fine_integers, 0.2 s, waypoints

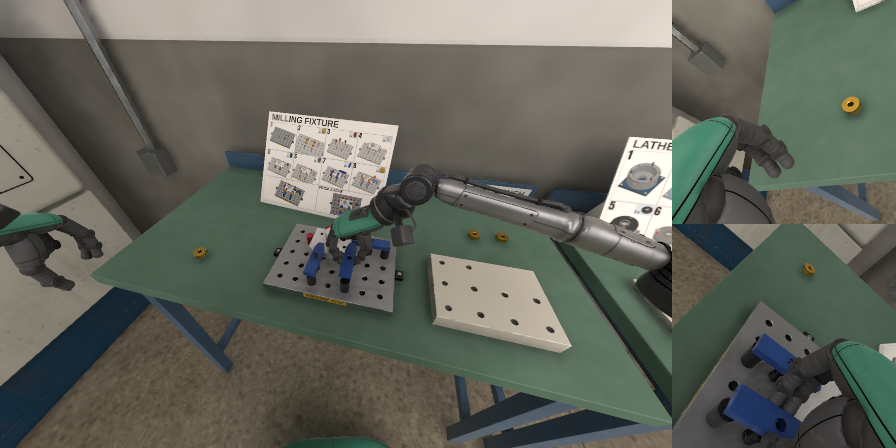R 453 -39 91, 1 0 -100, 27 96 1, 20, tips 15 28 124, 24 63 125, 6 63 125, -10 43 56, -22 41 51. L 378 421 171, 0 0 -100, -98 -18 0, 50, tips 15 -15 125, 23 -79 126, 6 -79 125, -10 -40 66, -21 -39 60. Base. Head -2 35. Camera 131 -3 471, 75 -2 -66, -3 -100 0
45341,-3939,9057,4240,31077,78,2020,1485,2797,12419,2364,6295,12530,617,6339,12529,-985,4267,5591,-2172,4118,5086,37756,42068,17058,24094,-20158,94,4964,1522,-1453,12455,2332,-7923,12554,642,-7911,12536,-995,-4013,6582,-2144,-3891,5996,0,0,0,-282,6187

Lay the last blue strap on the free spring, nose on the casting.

45356,-3932,7524,4246,31072,74,570,1747,5592,11419,2150,4827,12025,553,5053,11990,-997,4292,5581,-2100,4040,5154,37751,42071,17059,24093,-20159,94,4957,1525,-1441,12455,2331,-7940,12555,635,-7991,12584,-999,-4024,6593,-2118,-3889,6000,4,2,0,-277,6187
